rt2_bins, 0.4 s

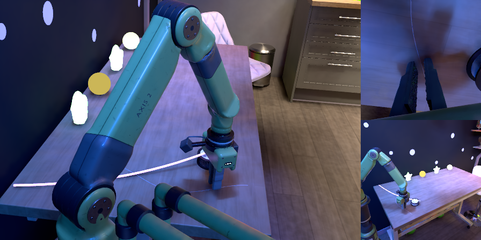R 370 54 887, 0 0 -100, 35 94 0, 14. Camera -190 -466 1512, 56 67 -50, 78 -62 4

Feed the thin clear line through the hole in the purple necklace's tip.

0 128 128 119 129 127 129 222
